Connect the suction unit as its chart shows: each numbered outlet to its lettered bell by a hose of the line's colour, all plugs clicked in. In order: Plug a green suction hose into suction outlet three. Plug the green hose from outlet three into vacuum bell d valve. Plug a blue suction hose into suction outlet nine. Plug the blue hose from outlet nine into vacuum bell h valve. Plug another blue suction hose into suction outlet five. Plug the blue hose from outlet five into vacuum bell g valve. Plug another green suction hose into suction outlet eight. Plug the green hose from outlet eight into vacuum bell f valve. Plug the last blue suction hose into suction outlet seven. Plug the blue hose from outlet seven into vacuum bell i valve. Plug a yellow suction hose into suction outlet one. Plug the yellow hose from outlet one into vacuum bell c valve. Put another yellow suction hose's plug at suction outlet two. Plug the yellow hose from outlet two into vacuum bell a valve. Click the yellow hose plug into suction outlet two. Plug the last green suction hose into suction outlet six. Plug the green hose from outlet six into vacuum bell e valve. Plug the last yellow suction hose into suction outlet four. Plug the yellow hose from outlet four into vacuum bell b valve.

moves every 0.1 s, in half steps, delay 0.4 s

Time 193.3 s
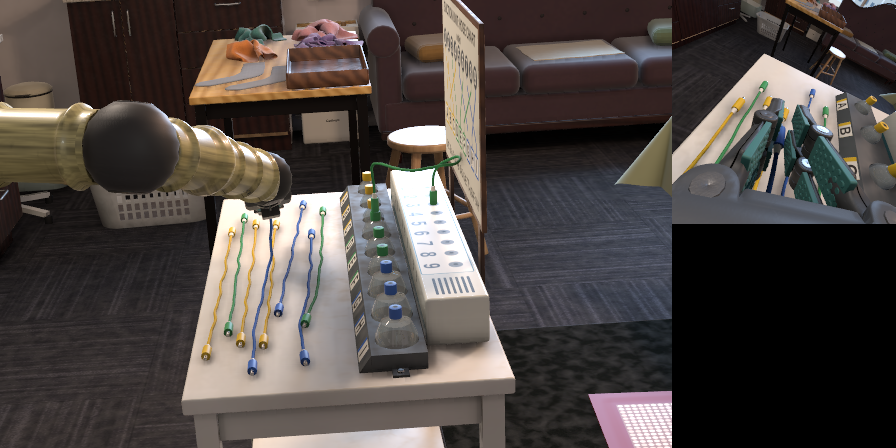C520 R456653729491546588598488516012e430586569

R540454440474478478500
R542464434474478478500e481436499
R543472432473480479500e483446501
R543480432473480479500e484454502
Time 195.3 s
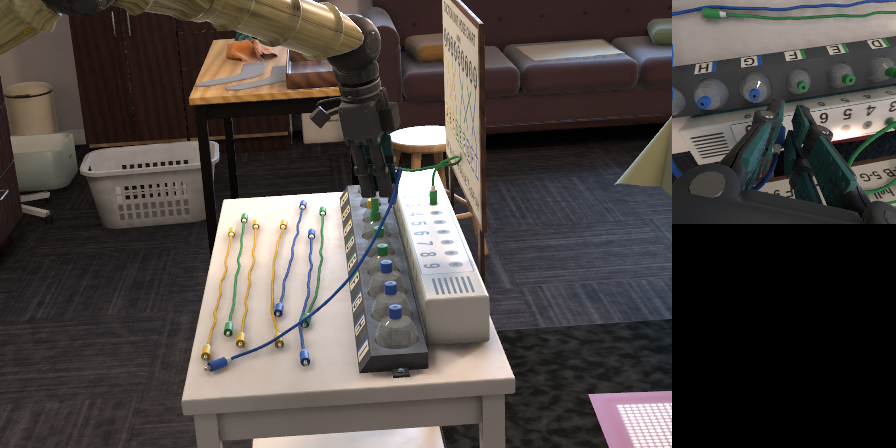C520 R508630663515598509534486593012e420532577

R543532476
R522522486
hold
hold
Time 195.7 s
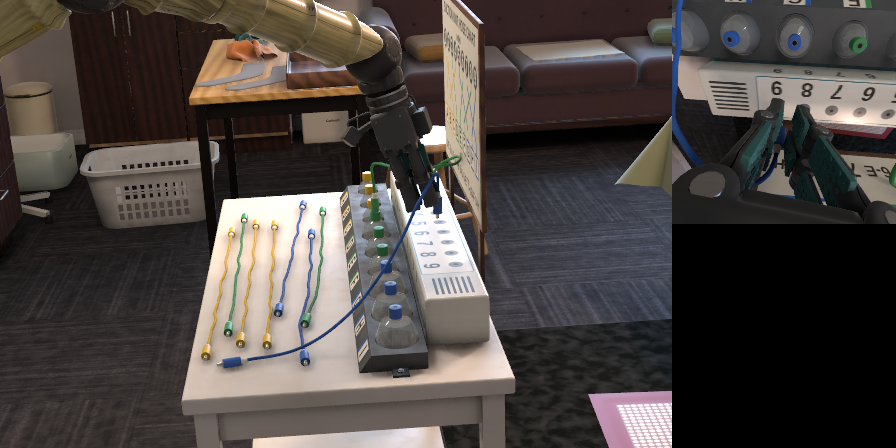C520 R524633653529596495520499598012e422532583

R498498503
hold
hold
hold
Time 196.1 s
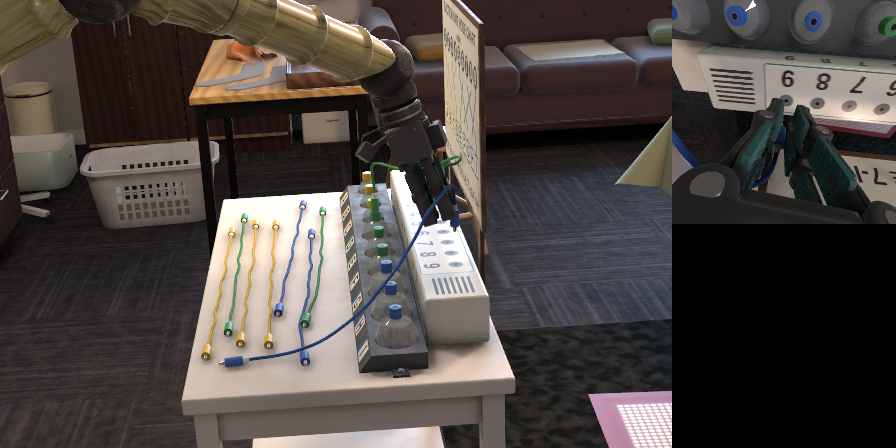C520 R528637650531595494519500598012e424535584

R499498502
hold
hold
R500506500498500499500
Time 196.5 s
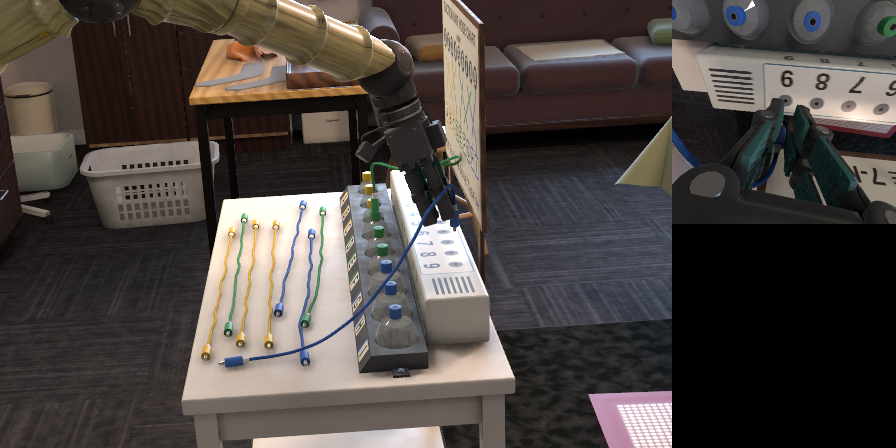C520 R528637651531595494519500598012e424535585

R499530502498498496500e506514502
R501556503499498494500e511524505
R500558500499500494500e510522507
R500540500
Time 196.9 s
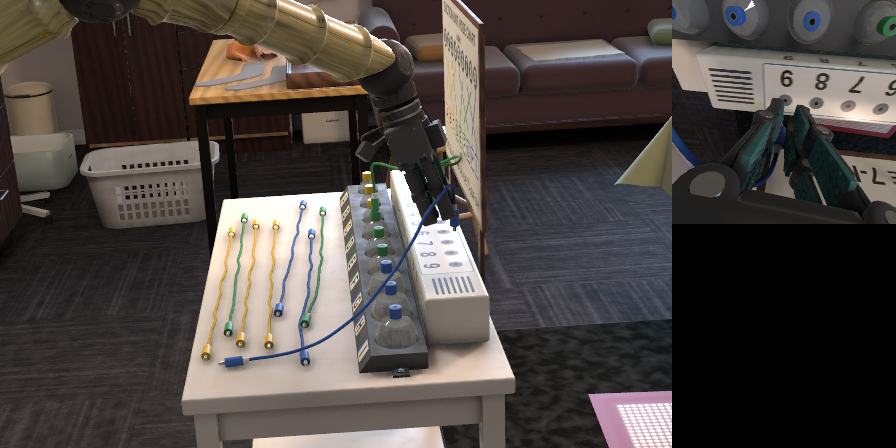C520 R528637651531595494519500598012e424535585

R497526501
R499516502
R499516502
R499518502
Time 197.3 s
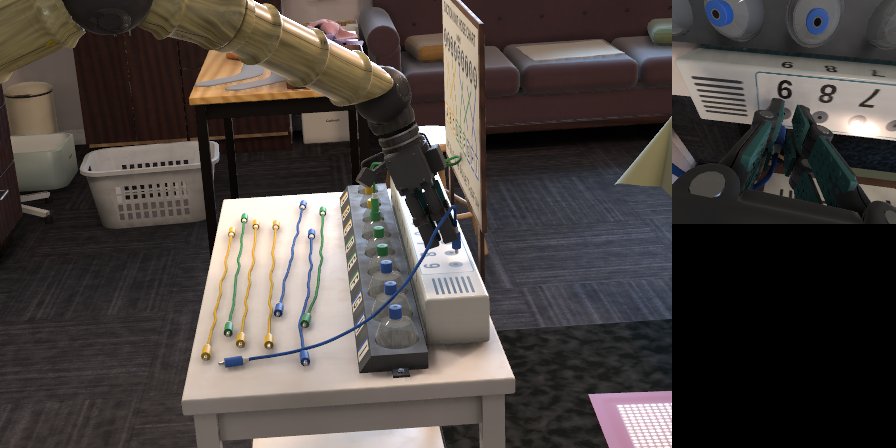C520 R528648651534594493519500598012e426539586

R497522501
R499528502
R500530500
R500532500
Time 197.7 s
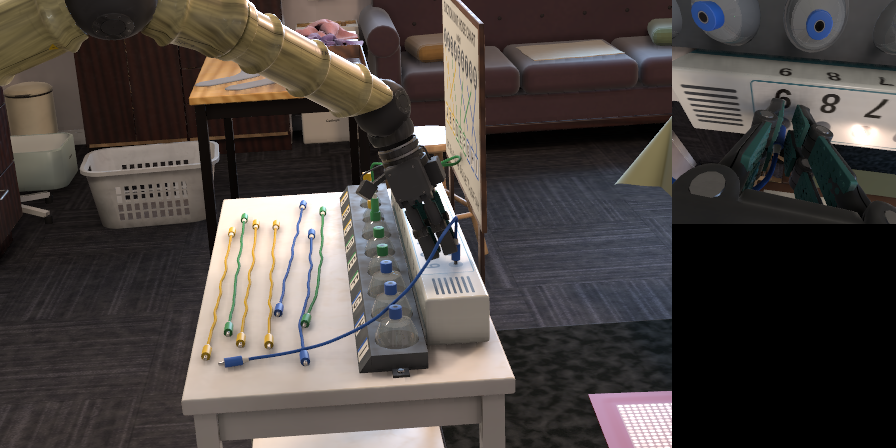C520 R528652651534594493519500598012e427541587

hold
hold
R500512500
R500500500
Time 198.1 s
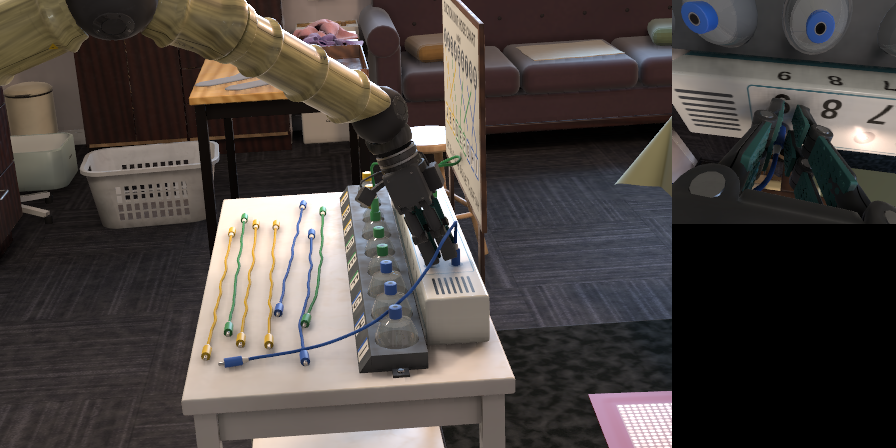C520 R528654651536593493519500598012e427542588

R500498500
hold
R499498502
hold
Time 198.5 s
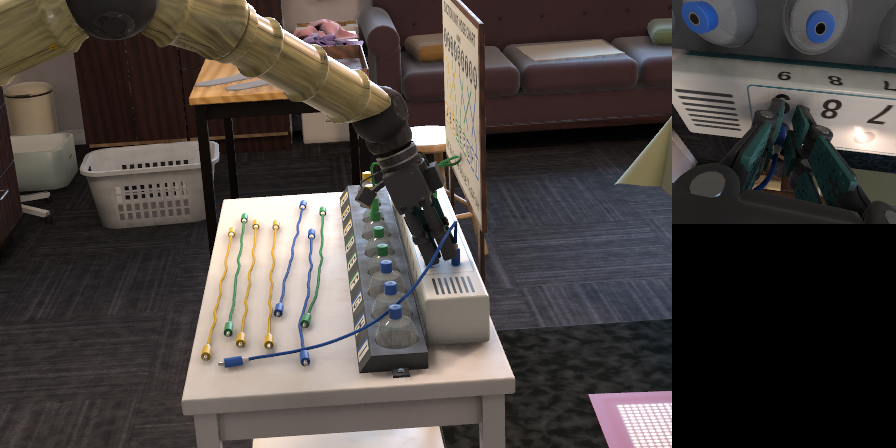C520 R528654651535593493519500598012e427541588

hold
hold
R497496501
R497494501e501504491
Re502504494
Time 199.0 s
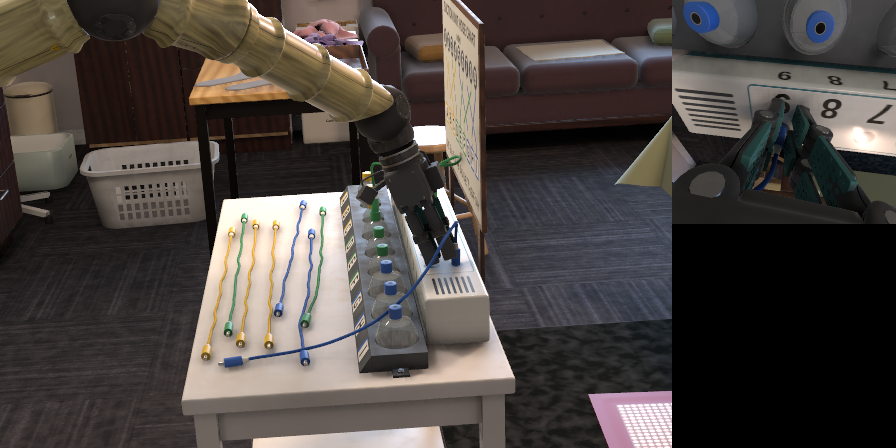C520 R528654651534594493519500598012e427542588

hold
hold
R497494501500500500512
hold
hold
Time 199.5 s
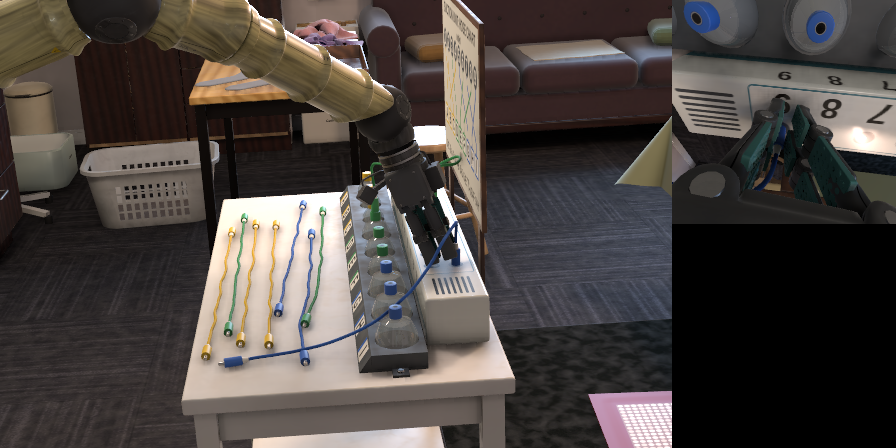C520 R528654651534594493519500598012e427542587

hold
hold
hold
R493482503
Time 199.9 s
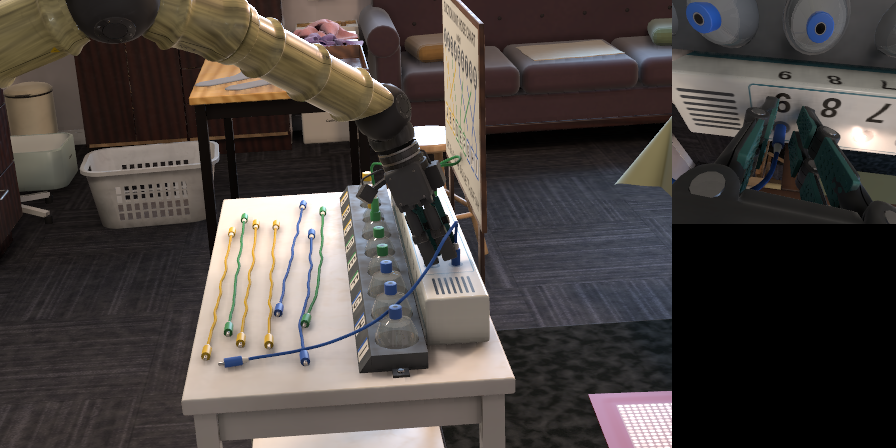C520 R528653651534594494519500598025e427542587

R482450505
R469420506e474450481
R461404508e469444474
R451406506500500507500e468448469
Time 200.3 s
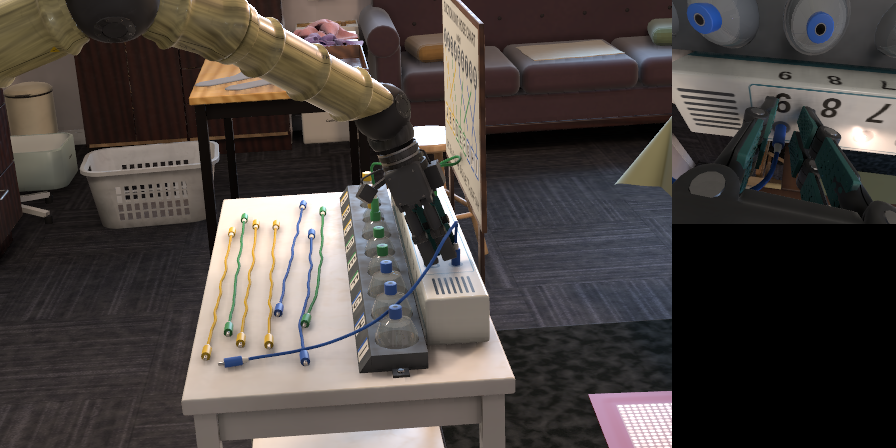C520 R528653651534594493519500598024e427542587

R439416498501496517500e469458463
R422432487499492526500e471472454
R410452473499490533500e473486446
R401470465499490538519e477496444
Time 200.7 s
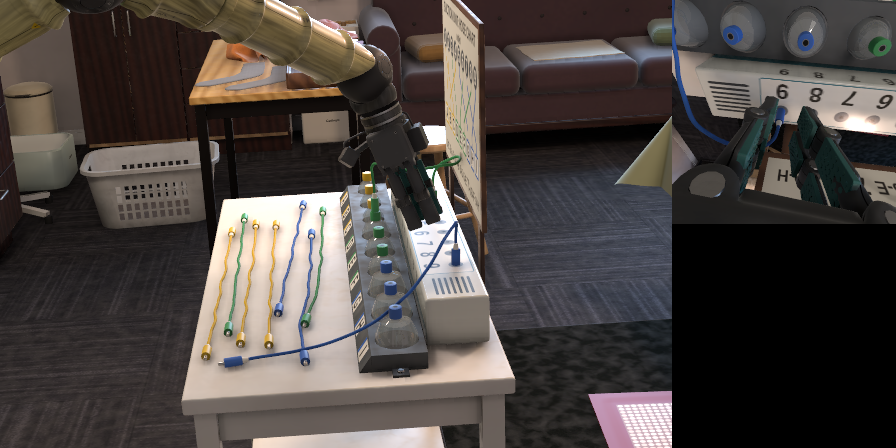C520 R521636652534594494518500598024e422532583

R398484461499490540500e480502443
R401492458499490540500e483508446
R399496457498490539500e484512448
R399500457498490539500e484514451
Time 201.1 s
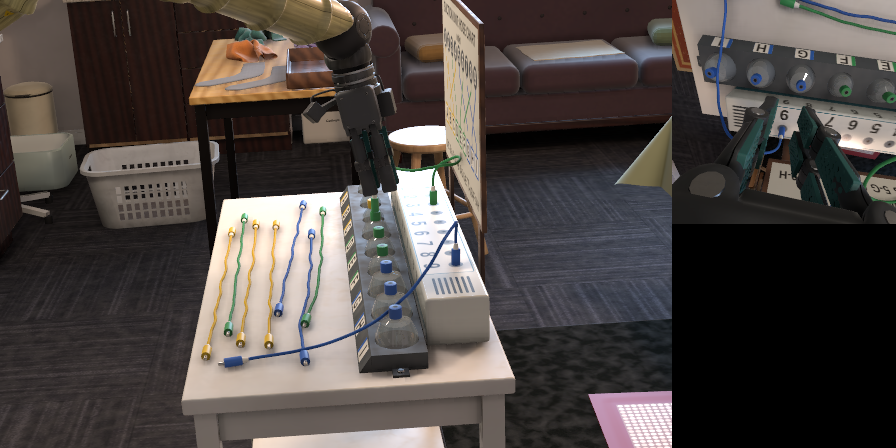C520 R504623648516599495512503599024e415525573

R401504453499490540500e487518455
R406510450499490540500e487522455
R408518446499490540500e488526456
R417528440498490539500e493532460
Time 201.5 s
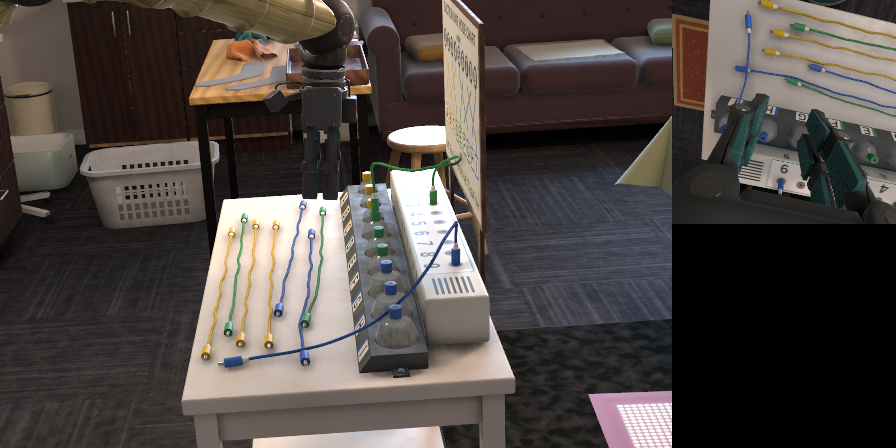C520 R482621639489599494503506600043e410526560

R430540432498490539500e498540463
R447556428498490539500e507548471
R467570430499490538500
R485586440499490538500
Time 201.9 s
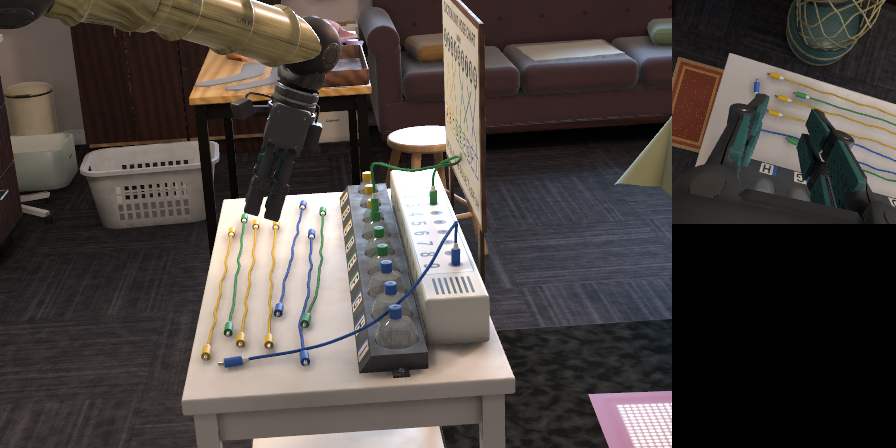C520 R462624628462592493494506600043e406530550

R493596457499490538500e545562530
R497592476499490531500e548566537
R498580489498492521500
R499554497499496512500
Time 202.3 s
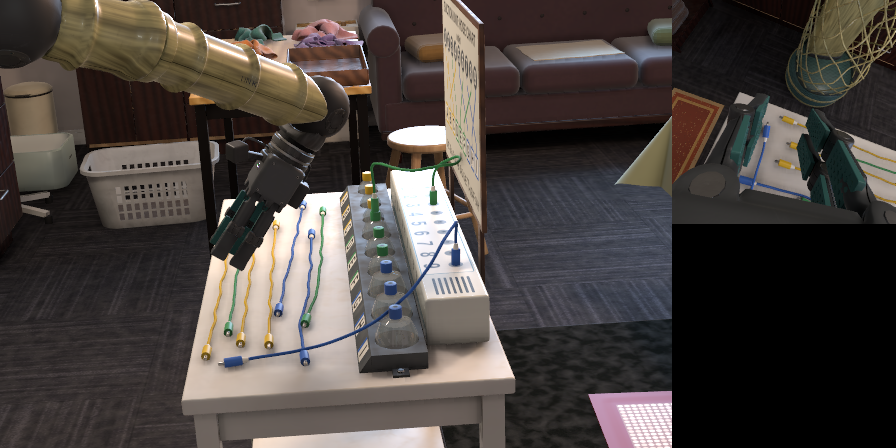C520 R452637613440579488485503599043e407540543

R500522500
hold
hold
hold
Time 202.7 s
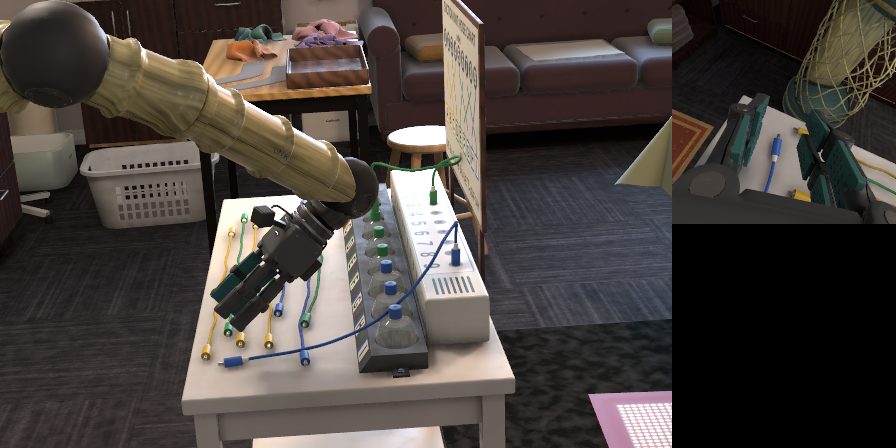C520 R452656608425565484479500598043e417552550

R491528506498498499480
R485556512498494499500
R486558510e514526514
R494544506e510526507
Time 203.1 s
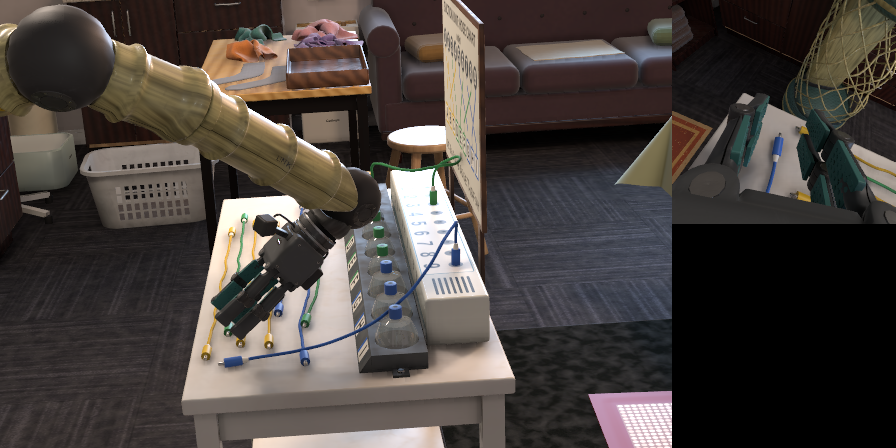C520 R452657608425564484479500598043e418554552

R496532499
R497522501
R499514502
R499508502
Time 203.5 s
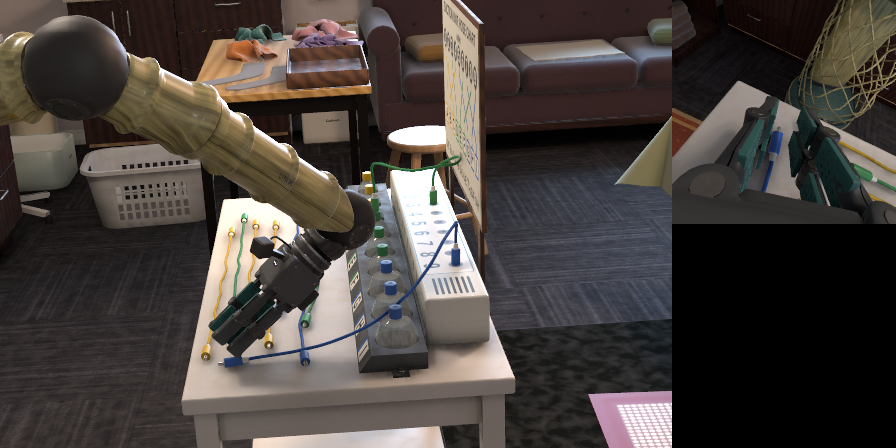C520 R450667610425564481476501597023e421558555

R499506502501500498490
R499506502500500500490
R500506500498500499490
R500506500498500499493
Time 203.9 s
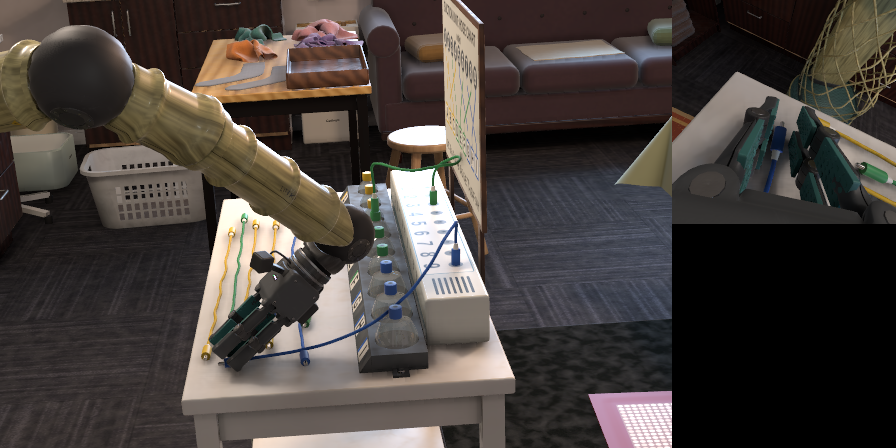C520 R450671609426564481476500597023e422561556

R500506500500500500493
R500506500500500500493
hold
hold
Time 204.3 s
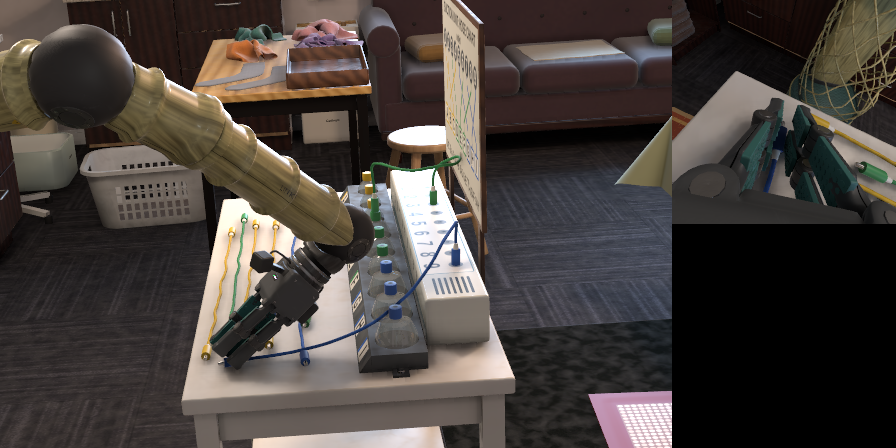C520 R450671610426564481476501597013e422561556

R502476501500502493500
R503446502500502486500e473460468
R502428504502504475500e460448452
R501428506502506468500e451444443
R503430507502508465500e448446444
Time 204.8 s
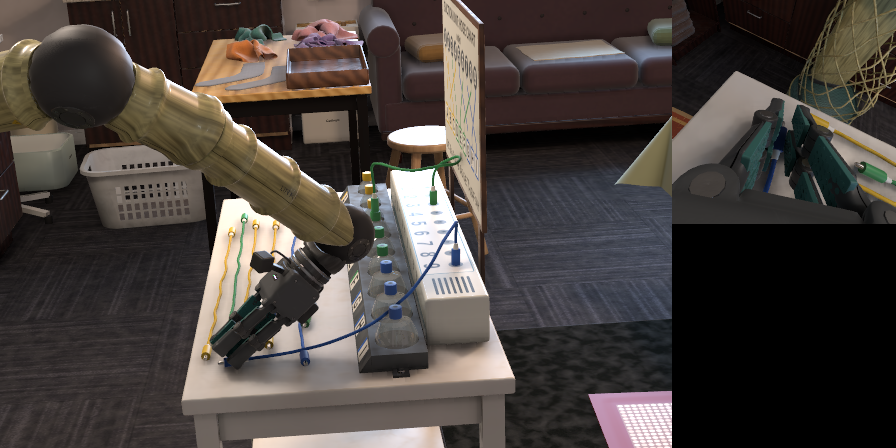C520 R450671610426564481476500597012e422561557

R506434506502508465500e450452450
R510436507503506466500e451458455
R513438509502506465500e455464460
R518440512502508465500
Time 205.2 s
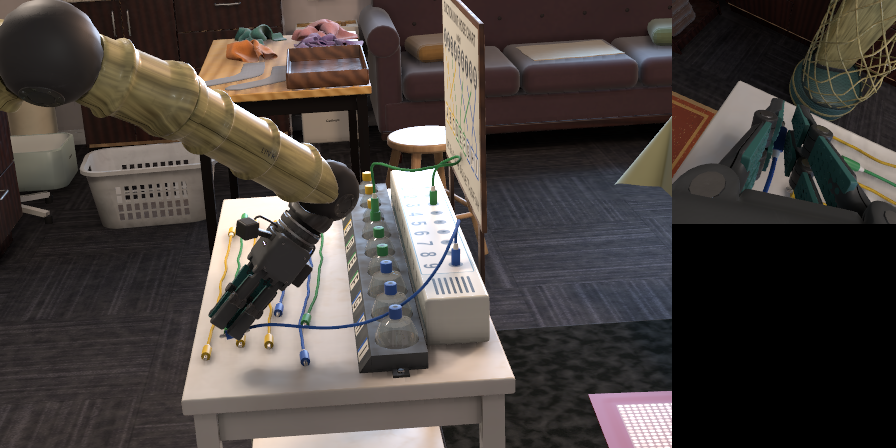C520 R450660610435574484479503598012e414550547

R523444516502506465500
R531454518502506465500
R539462521503506463500e477480487
R548472522503506463500e486484493
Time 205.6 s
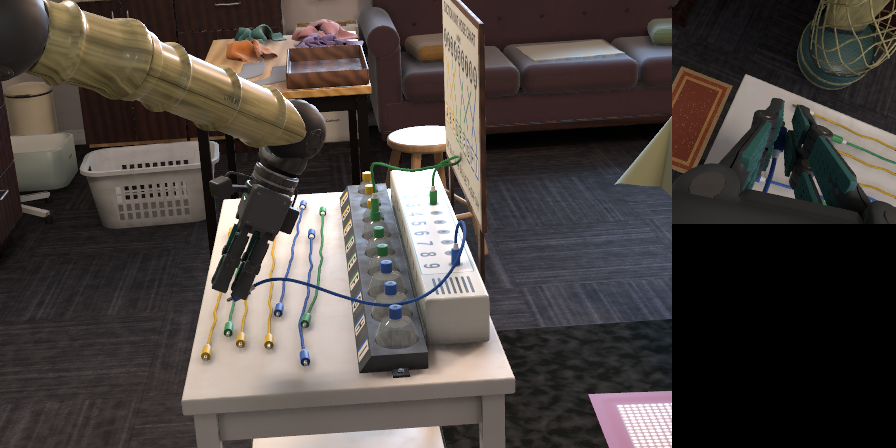C520 R453645611459591488486507599012e403541537

R552482523503508463500e493484503
R554490527501508462500e499484512
R554494527501506462500e501486513
R557496526501506462500e504486515
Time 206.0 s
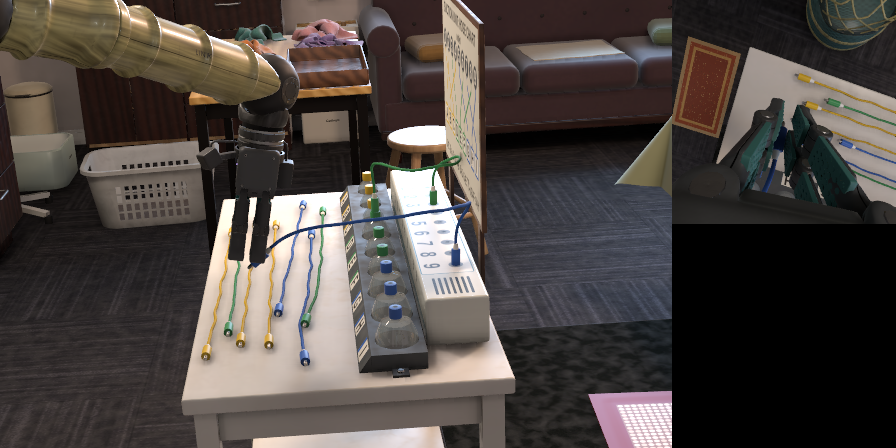C520 R459634615484598491493508599012e397535533

R557500526503506463500
R557504526504506462500
R557506526502506461500e514490526
R557508526501508462500e521496531
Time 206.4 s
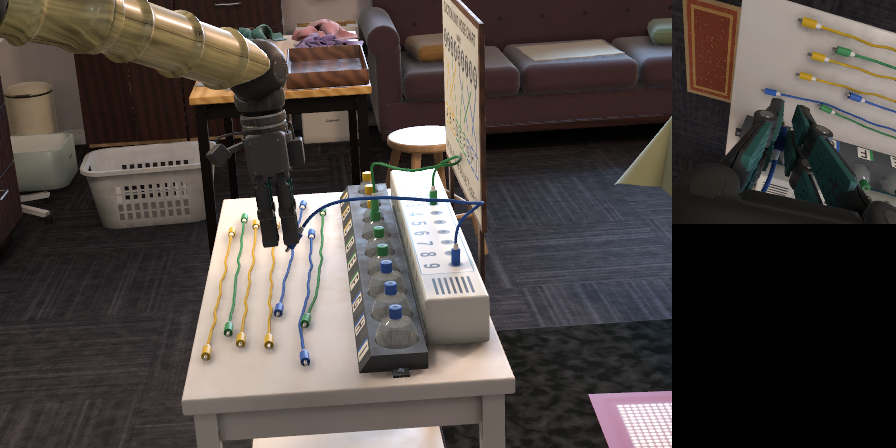C520 R471632620511599492501508600012e396531535

R560512526501508462500e526500534
R562514527501506462500e529506536
R560520526502506465500
R550528522503504478500
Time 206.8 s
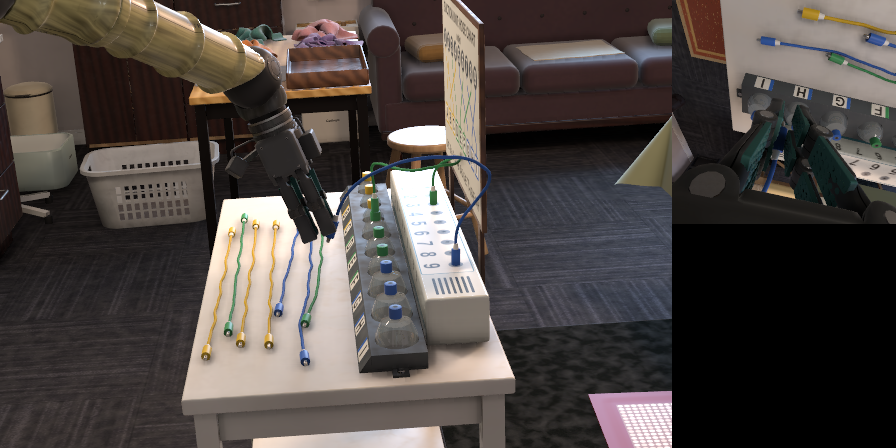C520 R484632626537593493507505600012e399528541

R539534517
R522526510
hold
hold
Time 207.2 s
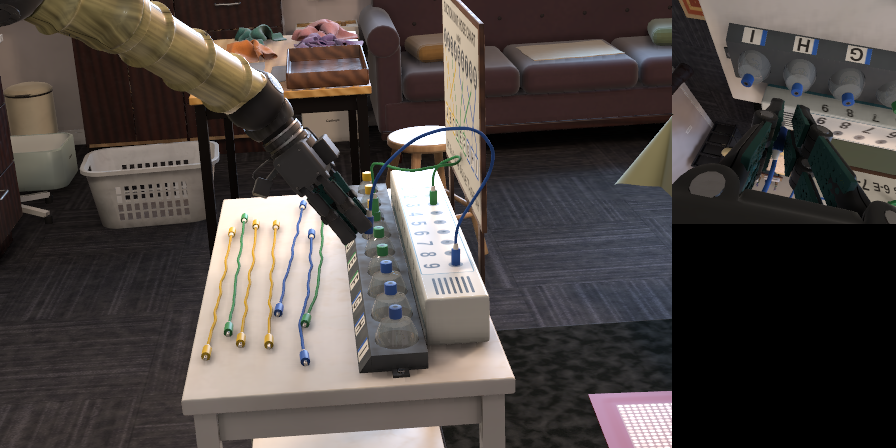C520 R497635631559580491513501599012e405529549

R497498501498500499500
hold
R500500500
hold
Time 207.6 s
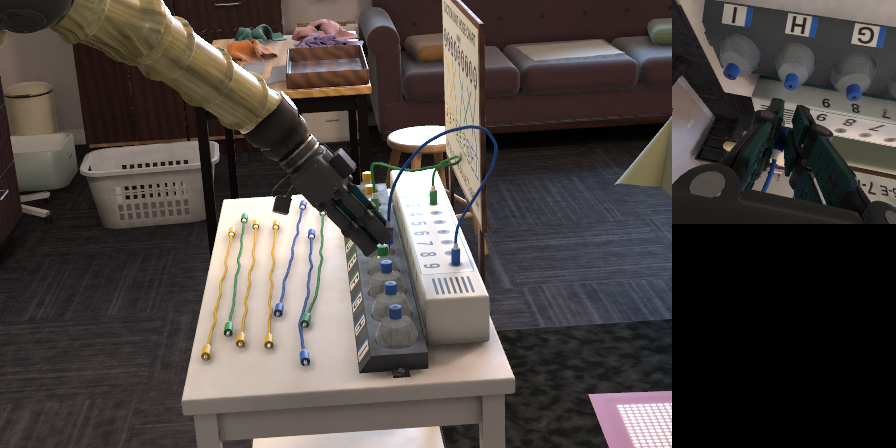C520 R503640633562578491514500599012e410532553

hold
hold
hold
hold
